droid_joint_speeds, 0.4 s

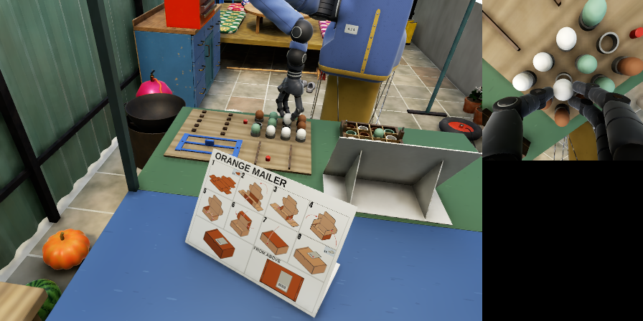R joints 113 37 -122 118 -66 8 -72, 675 -184 915, 0 1 -100, -51 -86 -1, 28, tips 0 -27 176, 15 26 178, -15 21 178. Torso joints 666. Base. Camera 1977 146 1604, -75 -32 -59, -42 91 3

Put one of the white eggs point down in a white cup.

[0.12, -0.19, 0.20, 0.05, -0.11, 0.21, 0.55, 0.91, 0.000, 0.011, -0.003, 0.000, -0.009, -0.003, 0.000, -0.009, -0.002, -0.001, 0.000, 0.000, 0.000]
